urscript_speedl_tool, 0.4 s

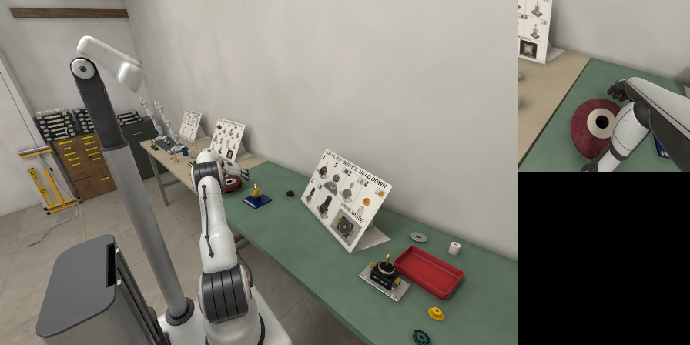R -242 664 1253, -19 93 32, 86 0 51, 136, tips 21 -32 165, 30 165 166, 5 166 167, -18 166 162, -40 163 134. Base. Camera 715, -4 44 89, 100 10 0

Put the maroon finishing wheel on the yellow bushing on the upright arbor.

speedl(in_tool([0.002, 0.001, 0.021, 0.00, 0.00, 0.00]), a=5)
rq_move(0)
set_thumb([0.000, 0.000, 0.000])
set_index([0.000, 0.000, 0.000])
set_middle([0.000, 0.000, 0.000])
set_ring([0.000, 0.000, 0.000])
set_little([0.000, 0.000, 0.000])
set_base([0.000, 0.000, 0.000])
